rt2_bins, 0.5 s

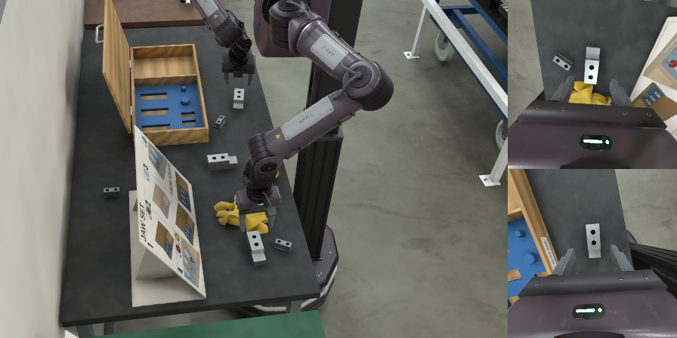R 167 -171 118, -3 -30 -95, -99 10 0, 67. L 156 489 118, 0 0 -100, 99 15 0, 67. Base. Camera 299 1536 1348, -9 -71 -70, -100 8 5

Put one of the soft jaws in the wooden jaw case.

0 127 126 117 128 128 128 99 129 128 128 128 128 128 99 128 128 128
